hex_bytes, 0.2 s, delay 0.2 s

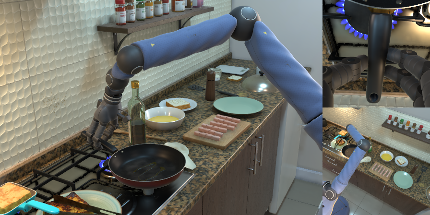R -226 603 1256, -30 94 18, -52 0 -85, 21, tips 0 -22 176, 15 22 178, -15 22 178. Base. Camera 1620, -1 36 93, 100 1 0

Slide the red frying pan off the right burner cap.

7D183A80F7E98007CAF5A800800800800800800800800800800800800
